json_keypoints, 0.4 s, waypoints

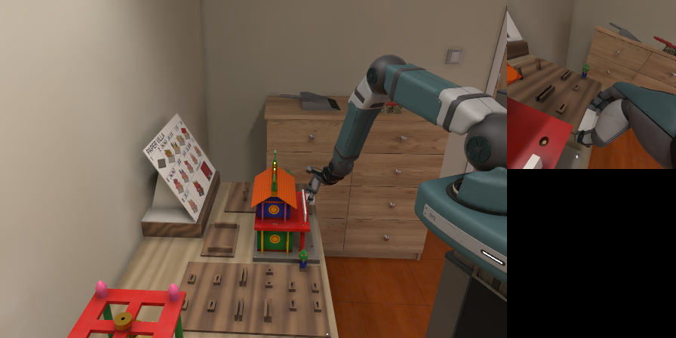R 82 -644 70, 34 -18 -92, -47 -88 0, 44, tips 16 15 125, 21 74 125, 3 75 126. Base. Camera 687 433 745, -31 -86 -42, -94 34 -1
{"arm": {"points": [41.4, -621.8, 180.9, 97.3, -615.8, 70.2, 67.5, -672.0, 70.3], "thumb": [15.7, 15.4, 124.5], "index": [20.5, 73.5, 125.4], "middle": [3.5, 74.7, 125.7]}, "base": [0.0, 0.0, 0.000]}

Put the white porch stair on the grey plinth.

{"arm": {"points": [54.9, -481.1, 174.6, 107.2, -480.8, 63.9, 85.0, -524.2, 64.0], "thumb": [16.8, 37.6, 120.5], "index": [20.2, 59.3, 122.5], "middle": [3.9, 65.9, 123.6]}, "base": [-0.1, 0.0, 0.000]}
